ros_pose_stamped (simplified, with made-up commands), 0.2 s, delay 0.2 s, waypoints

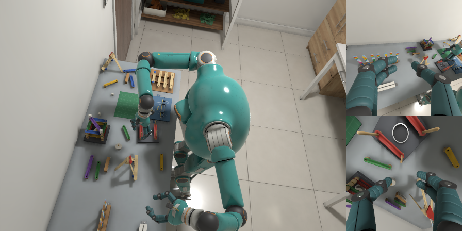R 371 78 127, 11 13 -99, -76 65 0, 52, tips 0 -35 145, 12 34 147, -12 34 147. L 296 534 371, 73 -41 -54, -40 -91 15, 30, tips 0 24 146, 12 -23 147, -12 -23 147. Base. Camera 370 858 1421, -12 -57 -81, -99 1 14
right_pose: {position: {x: 0.3707, y: 0.0778, z: 0.1273}, orientation: {x: -0.417, y: 0.905, z: 0.037, w: 0.076}}
right_gripper: {position: 0.0519}
right_thumb: {thumb_x: 0.0000, thumb_y: -0.0349, thumb_z: 0.1454}
right_index: {index_x: 0.0115, index_y: 0.0341, index_z: 0.1468}
right_middle: {middle_x: -0.0115, middle_y: 0.0341, middle_z: 0.1466}
left_pose: {position: {x: 0.2956, y: 0.5341, z: 0.3706}, orientation: {x: 0.867, y: -0.147, z: 0.449, w: 0.161}}
left_gripper: {position: 0.0300}
left_thumb: {thumb_x: 0.0000, thumb_y: 0.0241, thumb_z: 0.1457}
left_index: {index_x: 0.0115, index_y: -0.0230, index_z: 0.1465}
left_middle: {middle_x: -0.0115, middle_y: -0.0230, middle_z: 0.1465}
base: {forward: 0.0000, left: 0.0000, turn_left: 0.000}

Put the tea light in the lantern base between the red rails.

right_pose: {position: {x: 0.4582, y: 0.1043, z: 0.1037}, orientation: {x: -0.203, y: 0.979, z: 0.016, w: 0.035}}
right_thumb: {thumb_x: 0.0000, thumb_y: -0.0346, thumb_z: 0.1455}
right_index: {index_x: 0.0115, index_y: 0.0346, index_z: 0.1467}
right_middle: {middle_x: -0.0115, middle_y: 0.0350, middle_z: 0.1465}
left_pose: {position: {x: 0.2956, y: 0.5345, z: 0.3708}, orientation: {x: 0.866, y: -0.147, z: 0.449, w: 0.161}}
left_gripper: {position: 0.0299}
left_thumb: {thumb_x: 0.0000, thumb_y: 0.0240, thumb_z: 0.1457}
left_index: {index_x: 0.0115, index_y: -0.0224, index_z: 0.1470}
left_middle: {middle_x: -0.0115, middle_y: -0.0224, middle_z: 0.1470}
base: {forward: 0.0005, left: 0.0005, turn_left: 0.001}
